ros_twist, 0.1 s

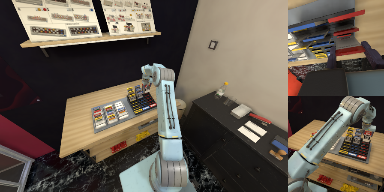R 700 -216 185, 17 0 -99, 0 -100 0, 57. Base. Camera 15 146 739, 67 -35 -65, -46 -89 0

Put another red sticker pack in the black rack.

twist: {linear: {x: 0.001, y: -0.002, z: -0.092}, angular: {x: 0.00, y: 0.00, z: 0.00}}
gripper: {position: 0.055}
cmd_vel: {linear: {x: 0.000, y: 0.000}, angular: {z: 0.00}}
